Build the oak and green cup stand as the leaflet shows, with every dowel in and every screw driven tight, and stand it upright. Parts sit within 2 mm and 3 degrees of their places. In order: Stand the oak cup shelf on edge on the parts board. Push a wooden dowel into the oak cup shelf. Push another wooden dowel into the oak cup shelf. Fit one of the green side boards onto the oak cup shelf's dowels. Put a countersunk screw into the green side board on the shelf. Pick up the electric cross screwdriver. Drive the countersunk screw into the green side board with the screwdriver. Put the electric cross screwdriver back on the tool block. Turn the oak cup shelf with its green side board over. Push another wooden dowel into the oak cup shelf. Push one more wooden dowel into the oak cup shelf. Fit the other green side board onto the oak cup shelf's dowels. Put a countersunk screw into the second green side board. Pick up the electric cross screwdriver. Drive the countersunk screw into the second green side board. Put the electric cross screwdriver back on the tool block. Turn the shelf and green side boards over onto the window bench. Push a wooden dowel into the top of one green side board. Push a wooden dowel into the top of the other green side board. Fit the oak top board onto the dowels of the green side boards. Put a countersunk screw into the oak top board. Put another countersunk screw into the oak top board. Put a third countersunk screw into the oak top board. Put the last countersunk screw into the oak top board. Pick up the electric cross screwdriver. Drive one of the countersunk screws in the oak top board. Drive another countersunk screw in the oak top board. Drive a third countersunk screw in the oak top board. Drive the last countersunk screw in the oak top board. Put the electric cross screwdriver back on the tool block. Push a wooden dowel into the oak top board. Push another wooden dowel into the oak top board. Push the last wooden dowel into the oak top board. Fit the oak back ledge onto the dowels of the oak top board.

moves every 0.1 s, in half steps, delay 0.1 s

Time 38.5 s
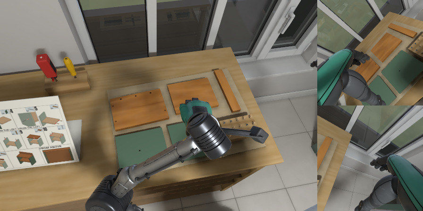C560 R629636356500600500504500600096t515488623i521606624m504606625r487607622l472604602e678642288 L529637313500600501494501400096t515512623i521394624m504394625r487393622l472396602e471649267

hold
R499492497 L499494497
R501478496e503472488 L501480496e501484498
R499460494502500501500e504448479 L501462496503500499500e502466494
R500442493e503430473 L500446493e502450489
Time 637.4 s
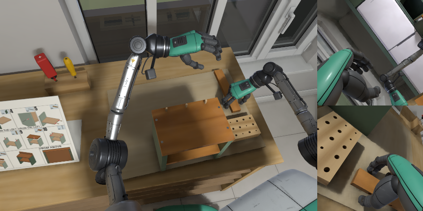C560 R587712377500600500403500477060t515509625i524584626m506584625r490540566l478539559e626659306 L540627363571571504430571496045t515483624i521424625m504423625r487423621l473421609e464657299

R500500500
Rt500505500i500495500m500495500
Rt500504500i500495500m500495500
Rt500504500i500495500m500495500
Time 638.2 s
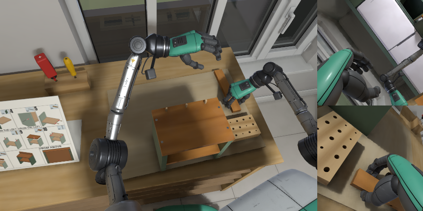C560 R587713377500600500403500477038t515520625i524572626m506573625r490540566l478539559e626659306 L540627363571571504430571496045t515483624i521424625m504423625r487423621l473421609e464657299

Rt502519496i499492498m500493498r500500499l500500499
Rt504536487i498484495m500485494r500500497l501500497
R500496500t505547479i497477492m499478490
R500484500r500500497
R500466500i497474491m499476490r500500497l500500498
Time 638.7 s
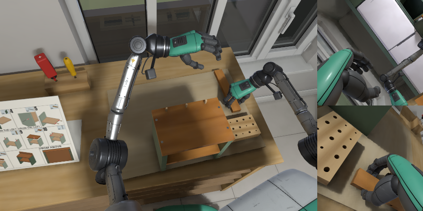C560 R587712377500600500403500477033t515523624i524572625m506572625r490540563l479539557e626659306 L540627363571571504430571496045t515483624i521424625m504423625r487423621l473421609e464657299

R499442497l500500498
R496422495501500503500r500500497l500501498
R489410481499502509500e535480490
R478408464499504516500t506545479i497475492r500501497l500501498e548490481
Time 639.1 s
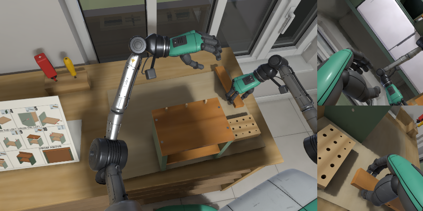C560 R586699377499600500403499477033t515523624i524571625m506572625r491540560l479540554e628656306 L540627363571571504430571496045t515483624i521424625m504423625r487423621l473421609e464657299

R470412451497504522500e551498474
R466414446495504526500
R465414444495506526500t505545479r499501498l500501498
R462416444497506527500
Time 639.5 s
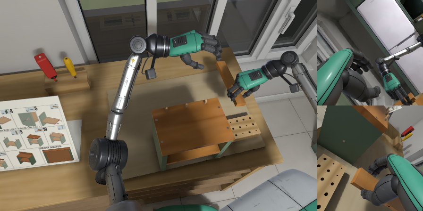C560 R580681367484599498403484481033t516523624i523571625m506571625r491541557l479541553e638654301 L541627363571571504430571496045t515483624i521424625m504423625r487423621l473421609e464657299

R461416446496506528500
R460418448496506528500
R460422452496506528500e523504479
R458426455496504528500e519504482
